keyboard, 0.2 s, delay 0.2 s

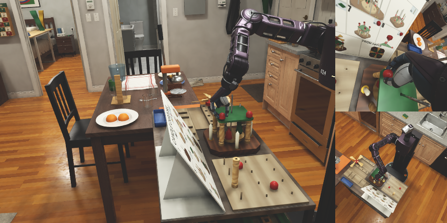R 191 451 963, 23 97 -11, -87 25 43, 19, tips 12 23 104, 21 54 106, 5 55 105, -8 34 48, -18 34 44. Base. Camera 617, -2 40 91, 100 5 0

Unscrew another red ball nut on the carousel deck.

> a1 s1 q25 x15
